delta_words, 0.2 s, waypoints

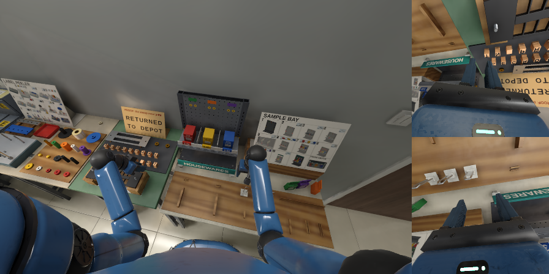R 206 772 360, 0 100 5, -98 -1 17, 68. L -325 709 372, 26 91 33, -80 1 60, 24. Base. Camera 925, 0 78 62, 100 0 0

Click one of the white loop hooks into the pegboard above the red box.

R right 12 down 18 near 29 tipnear 2 L right 0 B500500500
